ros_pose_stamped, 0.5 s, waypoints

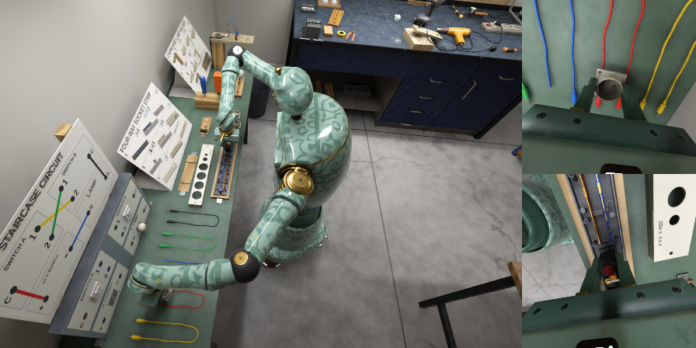R 396 -108 52, 0 -1 -100, 100 0 0, 25. L 521 570 59, 0 0 -100, 8 100 0, 41. Base. Camera 219 722 1085, 0 -56 -83, -99 -8 6
right_pose: {position: {x: 0.3964, y: -0.1079, z: 0.0524}, orientation: {x: 0.705, y: 0.709, z: -0.003, w: 0.004}}
right_gripper: {position: 0.0250}
left_pose: {position: {x: 0.5206, y: 0.5700, z: 0.0588}, orientation: {x: -0.041, y: -0.999, z: -0.001, w: 0.002}}
left_gripper: {position: 0.0409}
base: {forward: 0.0000, left: 0.0000, turn_left: 0.000}

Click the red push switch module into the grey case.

right_pose: {position: {x: 0.3969, y: -0.1092, z: 0.0467}, orientation: {x: 0.704, y: 0.710, z: -0.002, w: 0.005}}
right_gripper: {position: 0.0000}
left_pose: {position: {x: 0.5205, y: 0.5701, z: 0.0589}, orientation: {x: -0.041, y: -0.999, z: -0.002, w: 0.002}}
left_gripper: {position: 0.0309}
base: {forward: 0.0002, left: -0.0001, turn_left: 0.000}
